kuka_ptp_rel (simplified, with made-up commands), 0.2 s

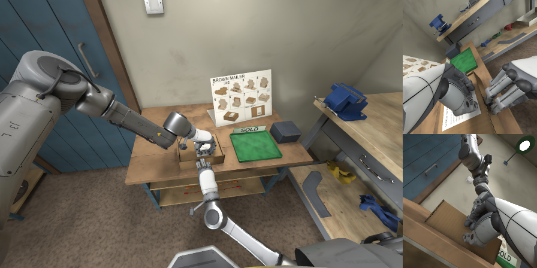R joints -7 16 -42 96 -105 -43 113, 515 -73 43, 86 1 -50, 50 1 86, 15, tips 16 35 134, 26 66 135, 7 66 135, -11 44 72. L joints 97 26 -125 97 35 0 60, 563 -103 87, 0 -2 -100, -11 99 -2, 27, tips 15 -30 134, 26 -73 135, 7 -72 135, -11 -44 71. Torso joints 668. Base. Head -9 46. Camera 133 -14 668, 69 -11 -72, -16 -99 0

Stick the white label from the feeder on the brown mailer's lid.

R: PTP_REL {A1 -0.22, A2 0.14, A3 -0.02, A4 0.32, A5 0.01, A6 0.00, A7 -0.08}
R: GRIP(15.6)
R: SET_thumb({thumb_x -0.2, thumb_y -1.0, thumb_z 0.0})
R: SET_middle({middle_x 0.0, middle_y 1.4, middle_z 0.3})
L: PTP_REL {A1 0.32, A2 0.14, A3 0.02, A4 0.35, A5 0.06, A6 -0.08, A7 0.12}
L: GRIP(29.9)
L: SET_thumb({thumb_x -0.1, thumb_y 1.0, thumb_z -0.6})
